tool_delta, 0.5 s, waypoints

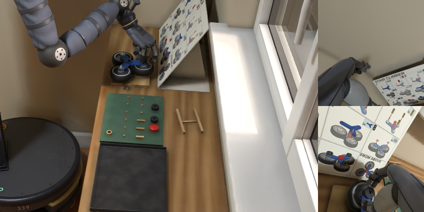R 22 977 1485, 0 100 0, 90 0 -44, 36, tips 15 21 125, 24 72 126, 7 72 125, -10 41 64, -21 39 58. L 102 503 1656, 0 100 0, -97 0 -24, 96, tips 15 12 123, 21 -106 124, 4 -106 125, -13 -107 122, -28 -104 102. Camera 1815, 5 63 78, 100 -8 0

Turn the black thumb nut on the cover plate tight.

R499500501501500388499t500499500i500500500m500500500r500500501l500500502 L501500500
